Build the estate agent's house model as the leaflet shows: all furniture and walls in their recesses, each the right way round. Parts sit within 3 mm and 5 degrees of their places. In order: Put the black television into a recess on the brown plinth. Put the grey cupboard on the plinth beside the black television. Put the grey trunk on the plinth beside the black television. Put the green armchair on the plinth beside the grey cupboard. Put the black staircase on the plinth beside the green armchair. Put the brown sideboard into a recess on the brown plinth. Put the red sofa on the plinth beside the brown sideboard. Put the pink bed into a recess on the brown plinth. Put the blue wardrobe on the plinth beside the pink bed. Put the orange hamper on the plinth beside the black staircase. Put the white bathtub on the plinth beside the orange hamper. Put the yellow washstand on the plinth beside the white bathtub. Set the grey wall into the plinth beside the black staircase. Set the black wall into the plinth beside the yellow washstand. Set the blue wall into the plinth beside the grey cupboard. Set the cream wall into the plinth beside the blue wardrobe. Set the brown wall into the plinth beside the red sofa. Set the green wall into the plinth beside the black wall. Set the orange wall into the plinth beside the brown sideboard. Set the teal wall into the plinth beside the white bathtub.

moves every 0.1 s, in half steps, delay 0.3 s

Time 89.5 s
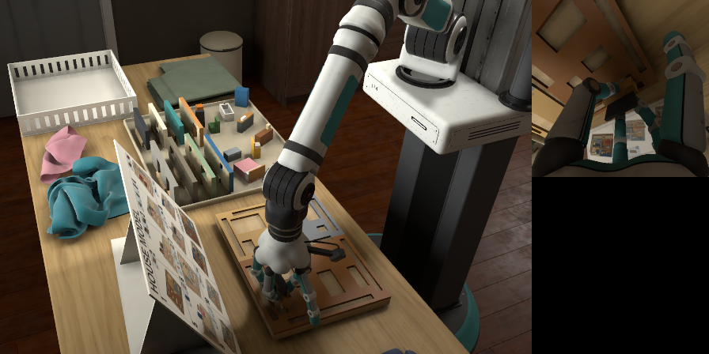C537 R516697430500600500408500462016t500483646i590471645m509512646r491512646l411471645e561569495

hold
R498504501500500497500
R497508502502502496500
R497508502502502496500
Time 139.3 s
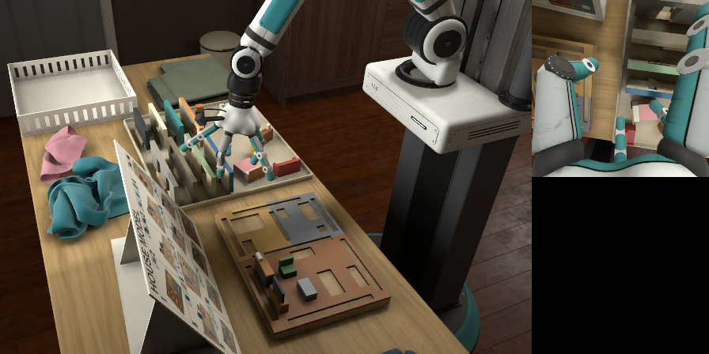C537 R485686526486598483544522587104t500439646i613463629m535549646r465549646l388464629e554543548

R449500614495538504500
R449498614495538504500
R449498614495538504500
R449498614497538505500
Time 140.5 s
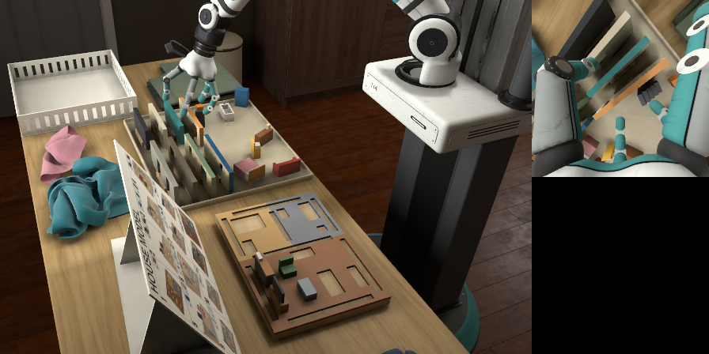C537 R450687598466594491591535522105t500439646i613463629m535549646r465549646l388464629e541557579

R499506506
R503500500501500502500
R503498498
hold
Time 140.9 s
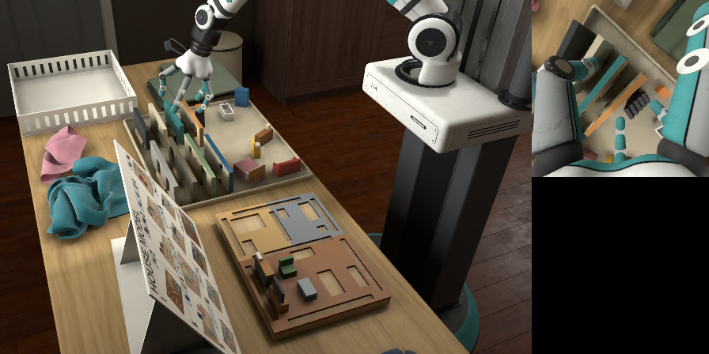C537 R448690603465594494592535516105t500439646i613463629m535549646r465549646l388464629e539561581

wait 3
R503496498
hold
hold
R502498499
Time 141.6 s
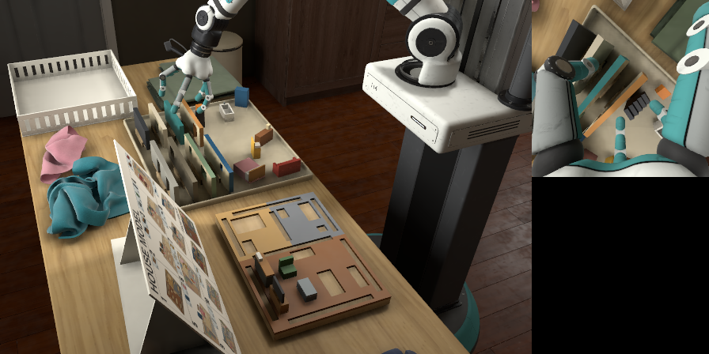C537 R448690603465593494592536517105t500439646i613463629m535549646r465549646l388464629e539560581

hold
Rt500489500i502499498m500499500r500499500l502501502
Rl512504509
Rt500490500i502499498
Rt500493500i502499497l512504509
Rt500494500i502499497l512504508
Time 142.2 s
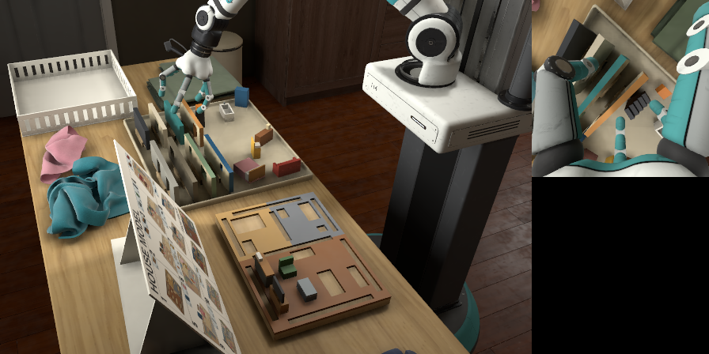C537 R448690603465593494592536517108t500433646i615463627m535548646r465548646l389464630e539560581

Ri503499497l513504507
Rl513504507
Rl513504506
Rl513504505
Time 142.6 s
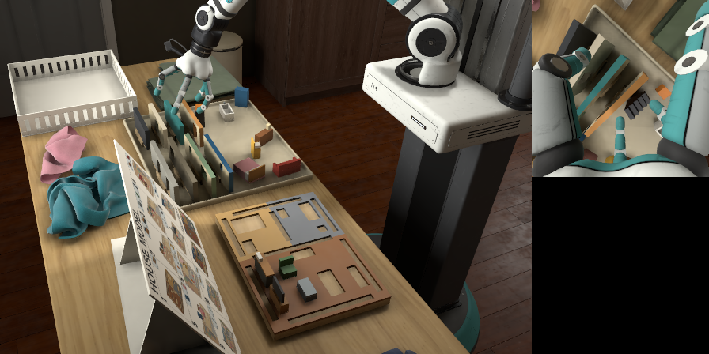C537 R448690603465593494592536517114t500424646i614462627m535548646r465548646l404469642e539560581

Rl514504505
Rl514504504
Rl514504503
Rl514505503
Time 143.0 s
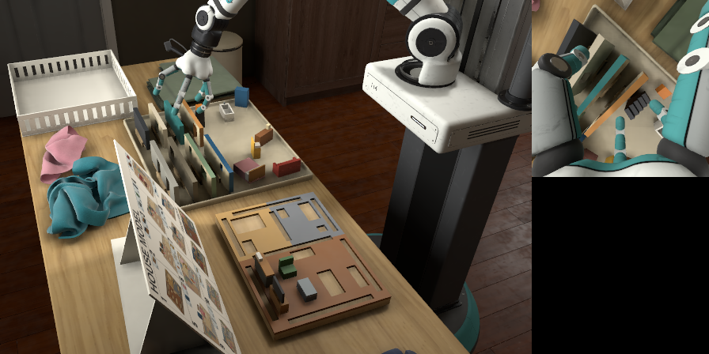C537 R448690603465593494592536517115t500423646i617462624m535548646r465548646l420474649e539560581

Rl514505502
Rl514505501
Rl511503500
Rl508503500
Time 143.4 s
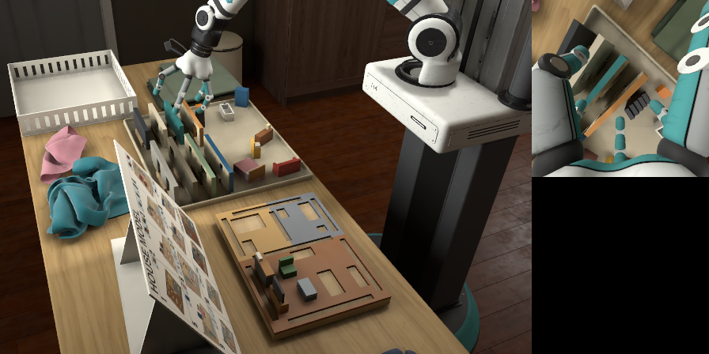C537 R448690603465593494592536517115t500423646i617461624m535548646r465548646l436479653e539560581

Rt500501500l506502499
Rl505502499
Rt500501500l504501499
Rl504501499
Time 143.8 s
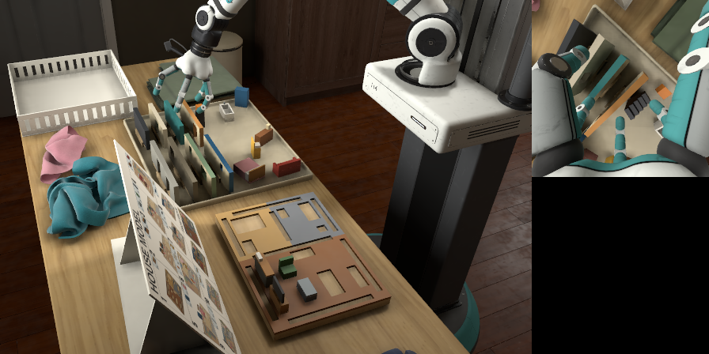C537 R448690603465593494592536517115t500423646i617461624m535548646r465548646l449484653e539560581

Rl504501498
Rl504501498
Rl504501498
Rl504501498
Rl504502498
Rl504502498
Rl504502498
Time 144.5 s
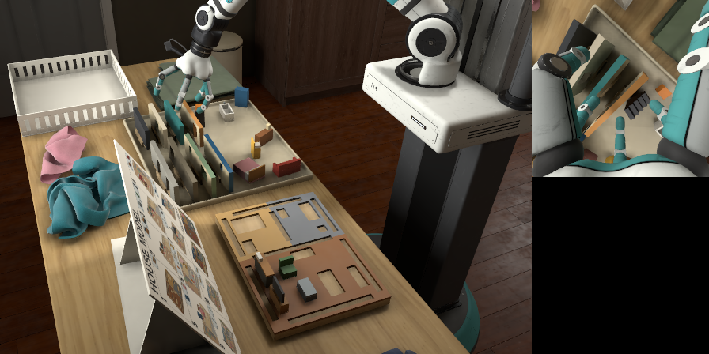C537 R448690603465593494592536517114t500424646i617461624m535548646r465548646l460487649e539560581

hold
Rl502500499
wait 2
R503502500i502500498
R504506502
R502516503
R502526503
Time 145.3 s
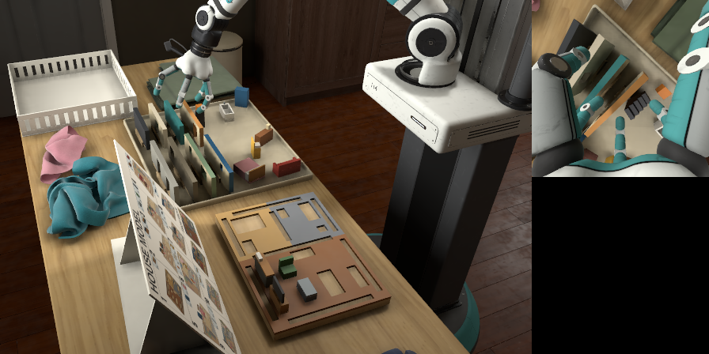C537 R448690603465593494592536517114t500424646i617461624m535548646r465548646l465488647e539560581

R502534503
R503534500
R502534499
R502530499
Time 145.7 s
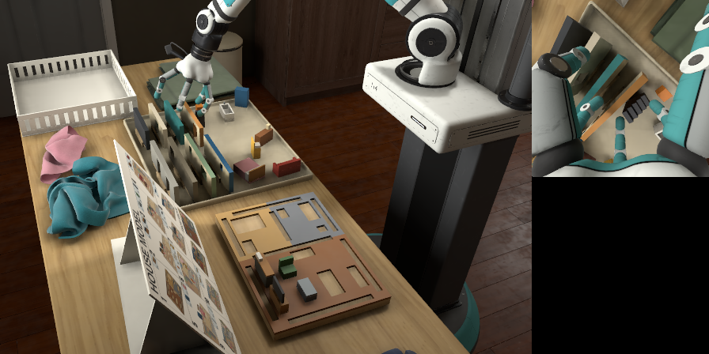C537 R448694604465593494592536517114t500424646i619461622m535548646r465548646l465488647e537564582

R503520500
R503510500
hold
hold
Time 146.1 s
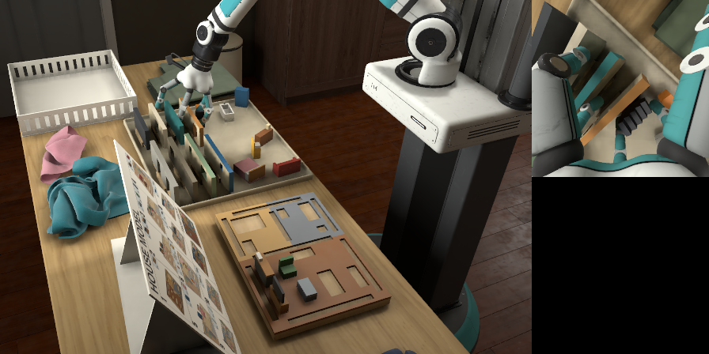C537 R448702604465593494592536517114t500424646i619461622m535548646r465548646l465488647e534568583

hold
Rm497496500r503496500
hold
Rm497496500r503496500
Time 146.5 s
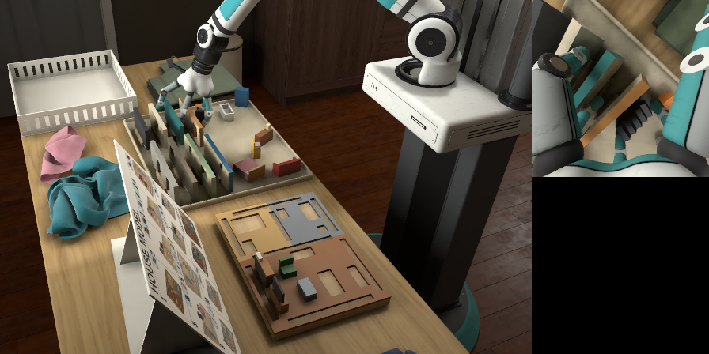C537 R448703604465593494592536517114t500424646i619461622m535548646r465548646l465488647e534568584

Rm497497500r503496500
Rm497497500
Rm497497500r503497500
Rt500499500r504497500
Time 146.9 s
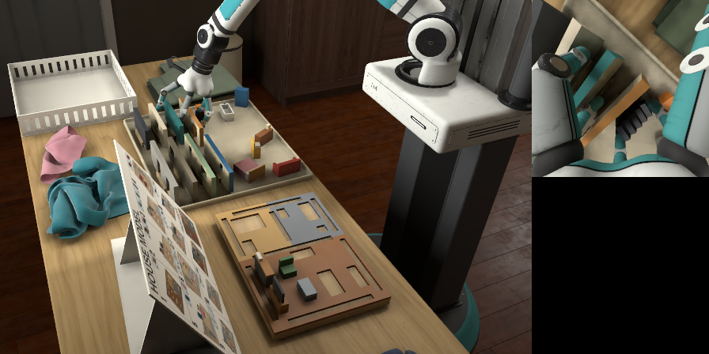C537 R448703604465593494592536517108t500424646i619461622m533544646r467544646l465488647e534568584

hold
Rr503499500
hold
Rr502500500
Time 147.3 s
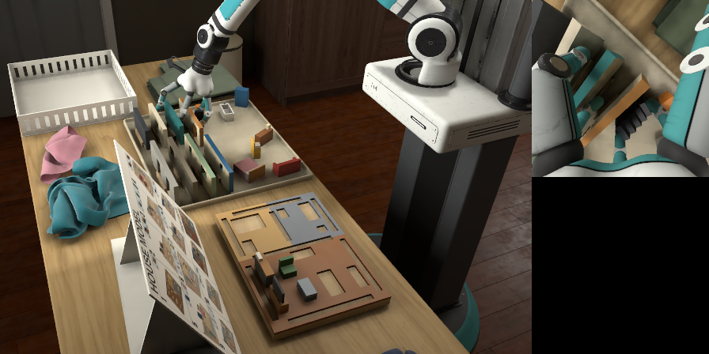C537 R448703604465593494592536517105t500424646i619461622m532542646r469542647l465488647e534568584

Rt500499500
R502496499
R502490499
R502478499
R502452499
